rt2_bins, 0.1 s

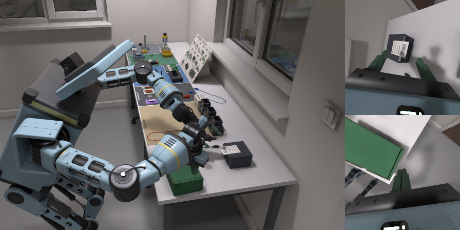R 628 -184 902, 8 12 -99, 81 -58 0, 0. L 744 61 881, 76 -23 -61, -64 -12 -76, 78. Base. Camera 498 -1103 1746, 3 85 -53, 100 -3 1

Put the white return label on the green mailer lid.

0 128 128 128 128 128 128 243 133 127 124 128 128 128 88 128 128 128
